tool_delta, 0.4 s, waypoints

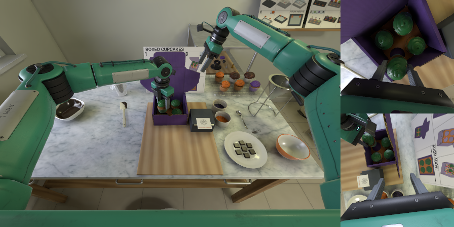R 160 348 638, -35 94 -1, -2 0 100, 68. L -37 498 514, 0 100 0, 72 0 -69, 53. Base. Head 0 48. Camera 633, 0 75 67, 100 0 0

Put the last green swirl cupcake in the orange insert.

R500500500500500500500 L500500551501500500497 B500500500 E499500
